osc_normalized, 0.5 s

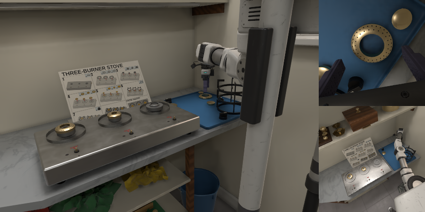R 862 -344 888, -1 0 -100, 68 -73 -1, 94. Base. Camera -146 518 1269, 83 -44 -35, -48 -87 -6

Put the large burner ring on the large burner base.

[0.009, 0.006, -0.083, 0.011, -0.008, 0.001, -0.72, 0.000, 0.000, 0.000]
